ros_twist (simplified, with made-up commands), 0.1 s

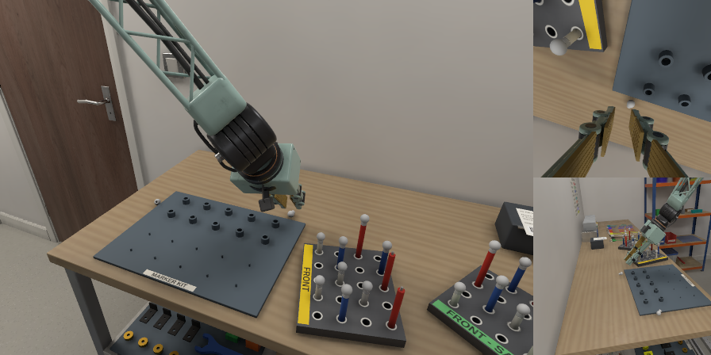R 934 -56 90, 48 46 -74, -79 59 -15, 28. Base. Camera 639 -701 547, 30 82 -48, 94 -33 1

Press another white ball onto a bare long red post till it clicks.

twist: {linear: {x: 0.013, y: 0.077, z: -0.056}, angular: {x: 0.22, y: 0.37, z: -0.70}}
gripper: {position: 0.028}
cmd_vel: {linear: {x: 0.000, y: 0.000}, angular: {z: 0.00}}
